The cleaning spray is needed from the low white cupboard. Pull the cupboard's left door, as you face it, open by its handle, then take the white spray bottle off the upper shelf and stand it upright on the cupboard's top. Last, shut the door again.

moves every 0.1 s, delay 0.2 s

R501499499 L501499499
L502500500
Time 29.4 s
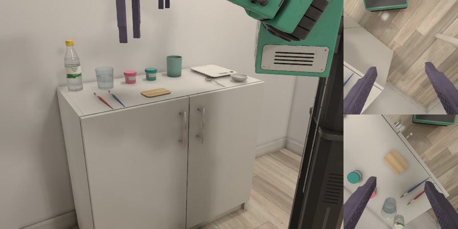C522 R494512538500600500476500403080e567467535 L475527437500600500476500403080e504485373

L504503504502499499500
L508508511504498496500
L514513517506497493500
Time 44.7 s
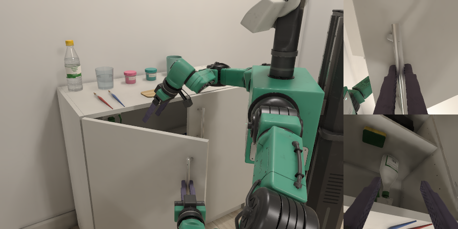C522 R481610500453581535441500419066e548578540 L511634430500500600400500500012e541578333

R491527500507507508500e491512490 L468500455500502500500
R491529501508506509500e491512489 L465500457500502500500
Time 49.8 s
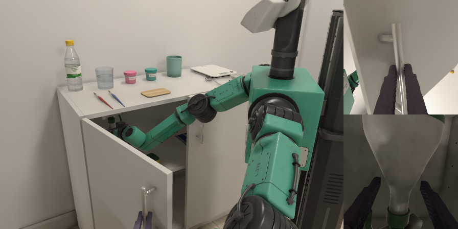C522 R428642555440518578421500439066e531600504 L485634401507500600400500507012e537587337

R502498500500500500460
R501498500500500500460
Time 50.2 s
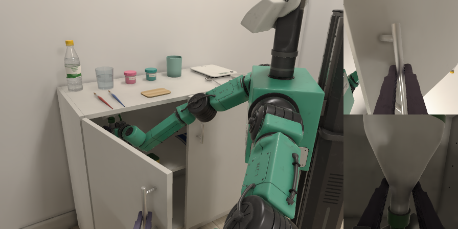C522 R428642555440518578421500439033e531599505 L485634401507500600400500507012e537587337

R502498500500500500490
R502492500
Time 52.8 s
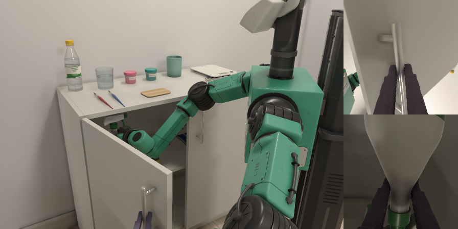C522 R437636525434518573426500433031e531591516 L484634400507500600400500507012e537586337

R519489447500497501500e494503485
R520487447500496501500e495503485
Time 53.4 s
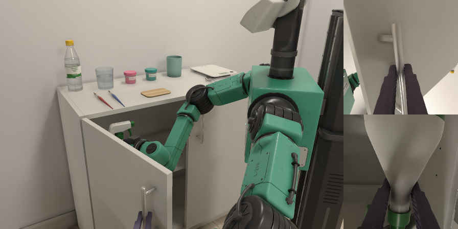C522 R449630492429518568431500427030e529593509 L484634400507500600400500507012e537587337

R520478483e498497499
R518479489500499500500e502502502
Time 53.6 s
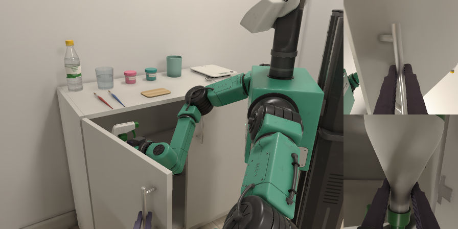C522 R454626483427518566433500426030e528592507 L484634400507500600400500507012e537587337

R518477491e516529502
R522469503e529545506
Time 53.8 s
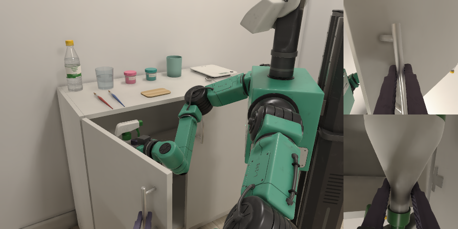C522 R458622480427518565434500425030e528593507 L484634400507500600400500507012e537587337

R526461520501502501500e534541510
R526455527501502502500e530529510
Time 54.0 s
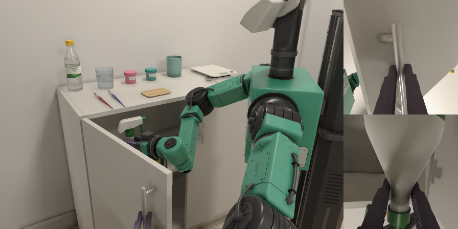C522 R462617478426520565434501425030e534602509 L484634400507500600400500507012e537587337

R525454527501502503500e524521506
R524453525501502503500e518516503
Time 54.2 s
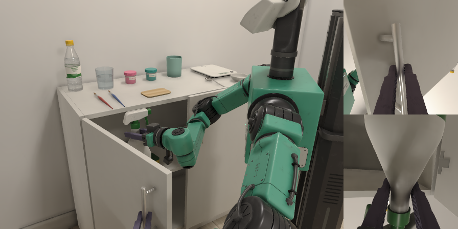C522 R467609484427520566433501426030e541609511 L484634400507500600400500507012e537587337

R523453524500502502500e513512498
R522452523500502502500e509509494
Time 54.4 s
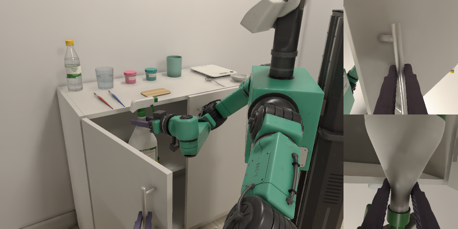C522 R472600490428519567432501427030e545612512 L484634400507500600400500507012e537587337

R522451523500502502500e504507490
R522451522e498505485
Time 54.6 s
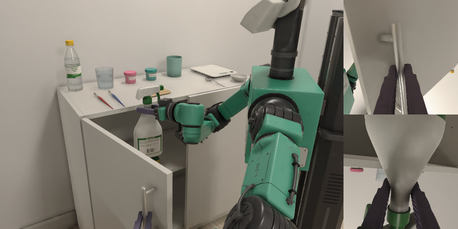C522 R477590496429519568431501428030e547615511 L484634400507499600400500507012e537587337

R521450521500501502500e492502481
R520449520500502502500e485498477
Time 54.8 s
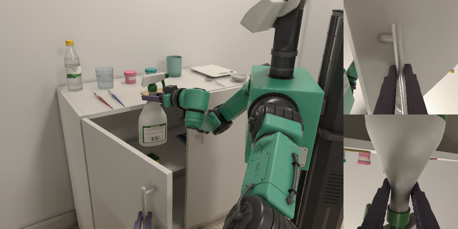C522 R481581501430519569430501429030e547616508 L484634400507499600400500507012e537587337

R520449520e480492474
R520450520500501502500e477486473
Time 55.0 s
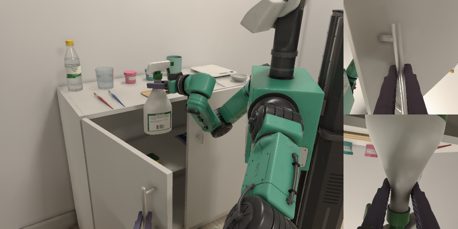C522 R485571506431519570429501430030e544615503 L485634401507499600400500507012e537587337

R520450522e474480474
R520451525500501503500e474475474
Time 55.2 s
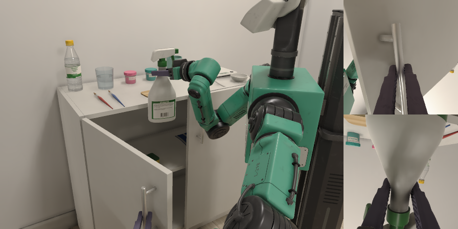C522 R490561511432520571428501431030e540612497 L485634400507499600400500507012e537587337

R519453528501501503500e475471473
R518458533501501502500e477469483
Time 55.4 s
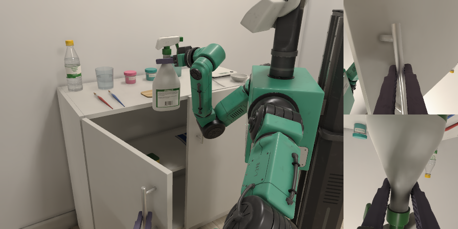C522 R494552516433520571427501431030e534607492 L485634400507499600400500507012e537587337

R517465539501501502500
R514474545501501502500
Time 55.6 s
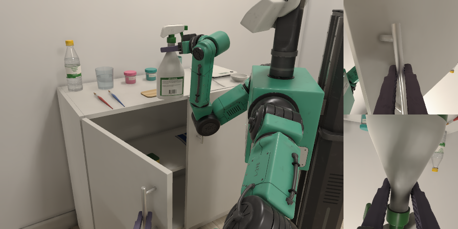C522 R497543523434520572427501432030e529600488 L485634401507499600400500507012e537587337

R510484549501501502500
R507495551
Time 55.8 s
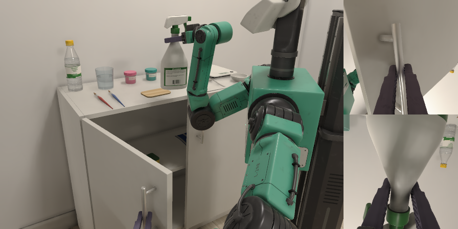C522 R500537533434519573426501433030e526595491 L484634400507499600400500507012e537587337

R504504550501501502500
R503508550
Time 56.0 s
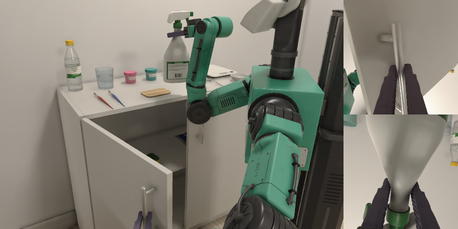C522 R502536544435519574425501434030e526595495 L485634401507499600400500507012e537587337

R502509549
R502510548500500501500
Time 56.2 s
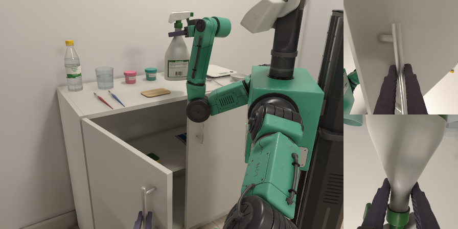C522 R502539556436519574425501434030e528597498 L485634401507499600400500507012e537587337

R502511545
R501509538501501501500
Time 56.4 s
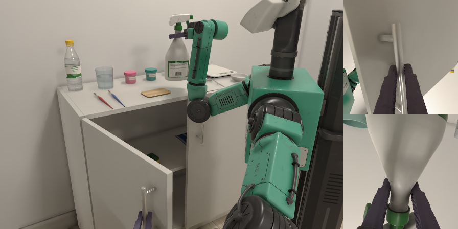C522 R503542567436519574424500434030e530599502 L485634401506499600400500506012e537587337

R501506530
R501500515
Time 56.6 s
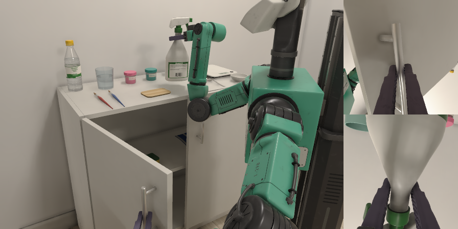C522 R503546577436520575424500435030e531600505 L485634401506499600400500506012e537587337

hold
hold
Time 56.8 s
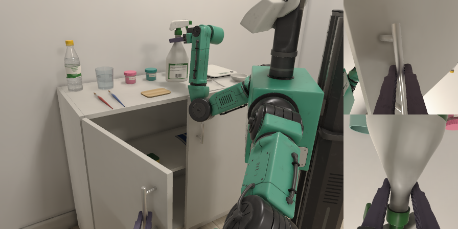C522 R503549584437519575423501436030e532601506 L485634401506499600400500506012e537587337

R500494497
R500497498
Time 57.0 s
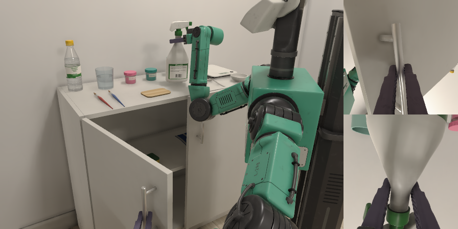C522 R503548584437519575424501436030e532601506 L485634401507499600400500507012e537587337

R500504498500499501500
R499509498
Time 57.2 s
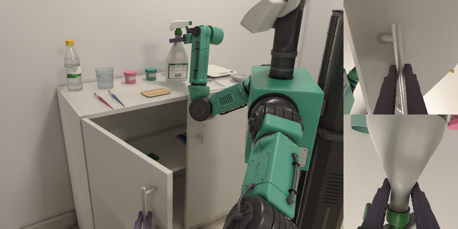C522 R503548584437519575424500435030e532601506 L485634401507499600400500507012e537587337

R499510498
R500508499500500501530
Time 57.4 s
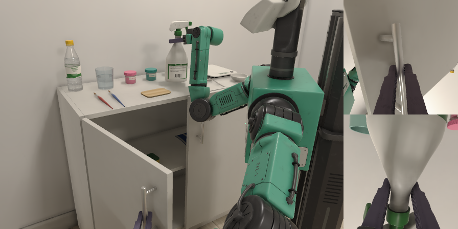C522 R503550583436518575424500435030e533603505 L485634401507500600400500507012e537587337

R501504498
hold
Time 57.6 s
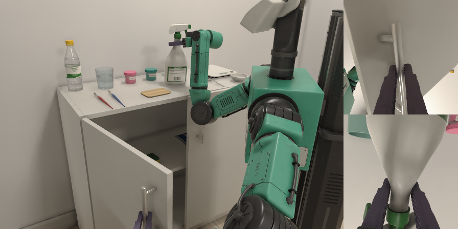C522 R502553583436518575424500435030e534605503 L485634401507500600400500507012e537587337

hold
hold
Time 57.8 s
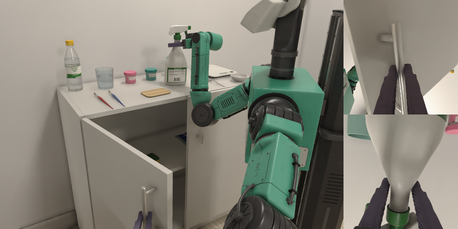C522 R502553583436517575424500435060e534605503 L485634401507500600400500507012e537587337

hold
hold
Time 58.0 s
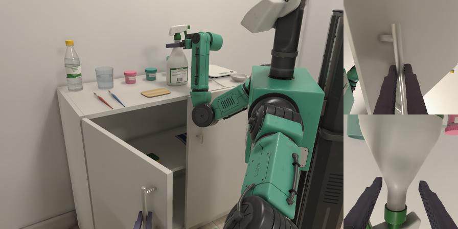C522 R502553583436518575424499435060e534605503 L485634401507500600400500507012e537587337

hold
R501500500
R501501501
hold
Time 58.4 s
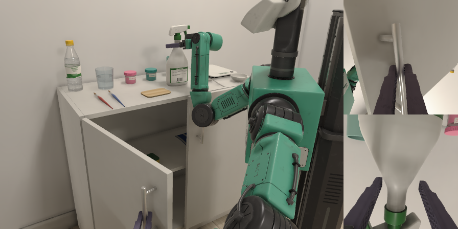C522 R502554583436518575424499435060e534605503 L485634401507500600400500507012e537587337

hold
hold
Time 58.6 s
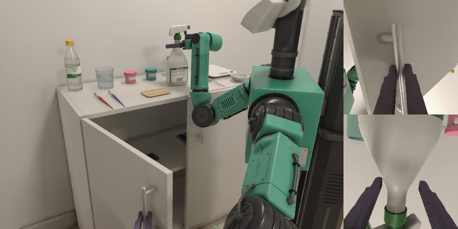C522 R502554583436518575424499435060e535606503 L485634401507500600400500507012e537587337

R509497490501500500500 L510500505
R518494480 L519500513499499500500
R525492473 L529501522
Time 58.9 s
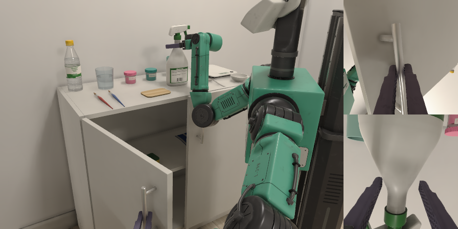C522 R502554583436518575424499435060e535606502 L485634401506500600400500506012e538586336

R526491472 L533501528499499500500
R525487473500503499500 L536501534500498500500
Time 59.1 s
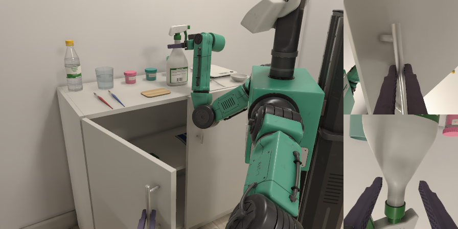C522 R507553578436517575424500435060e535606501 L489634404505500600400500505012e539582334

R523479477500507499500e488483500 L537501539500498500500
R517468486499510500500e477467495 L535501542500499500500
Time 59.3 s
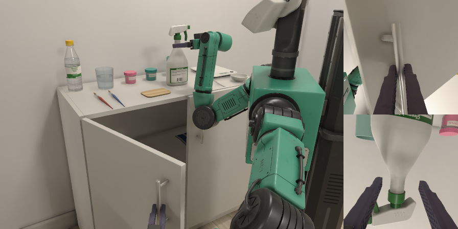C522 R512551571436517575424500435060e534605500 L497634411503500600400500503012e541578333

R510459493499511500500e474457495 L533501544499499500500
R505453499500512500500 L530501546499498500500
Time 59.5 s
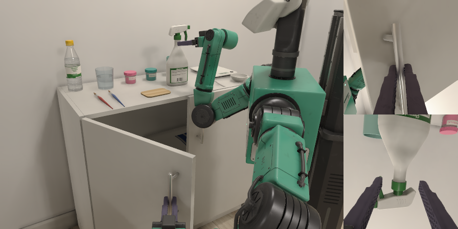C522 R517546567441517579420500440060e529599500 L504634420501500600400500501012e541577333

R502452503500512500500e486459507 L527502548500498500500
R500457506500510500500e489462501 L524502549500498500500
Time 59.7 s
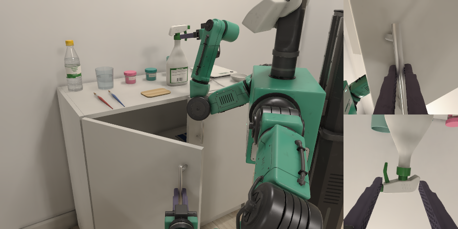C522 R518536566448518584415500447060e525589500 L511634430499500600400500499012e542579333

R499464505501508501500e494468500 L521502550499498500500
R499474504501505501500 L517502551499498500500
